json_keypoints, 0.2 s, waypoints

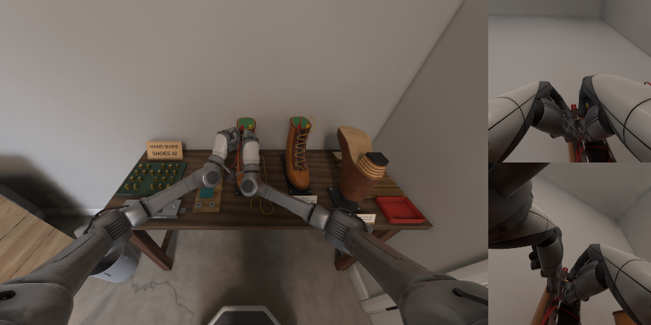R 751 -2 222, 99 12 -4, 6 -11 99, 0, tips 18 43 123, 19 62 124, 7 47 76, -11 44 68. L 753 24 222, 81 -56 -19, -31 -12 -94, 0, tips 18 -44 123, 20 -57 124, 7 -47 73, -11 -44 64. Base. Head 0 42. Camera 140 0 616, 74 0 -67, 0 -100 0
{"right": {"points": [632.2, -16.9, 226.8, 750.6, -1.3, 211.7, 751.8, -3.5, 231.5], "thumb": [18.3, 42.8, 122.9], "index": [18.8, 61.5, 124.1], "middle": [7.3, 46.7, 76.5], "ring": [-10.7, 44.0, 68.0]}, "left": {"points": [656.0, 90.5, 245.6, 749.9, 22.4, 213.0, 756.1, 24.9, 231.8], "thumb": [18.5, -44.0, 123.1], "index": [19.6, -57.1, 124.2], "middle": [7.2, -47.5, 72.6], "ring": [-10.7, -44.3, 64.0]}, "base": [0.0, 0.0, 0.000], "head": [0.000, 0.732]}

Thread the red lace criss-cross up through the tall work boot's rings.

{"right": {"points": [632.0, -16.9, 226.6, 750.2, -0.9, 208.4, 751.7, -3.9, 234.5], "thumb": [16.8, 33.5, 122.0], "index": [18.0, 66.2, 123.9], "middle": [6.3, 46.3, 79.4], "ring": [-10.8, 43.4, 70.8]}, "left": {"points": [656.3, 90.6, 245.7, 750.2, 22.6, 213.1, 756.4, 25.2, 231.9], "thumb": [19.5, -50.8, 120.0], "index": [20.4, -51.1, 120.9], "middle": [7.1, -47.5, 70.5], "ring": [-10.6, -44.8, 62.8]}, "base": [-0.1, 0.0, 0.000]}
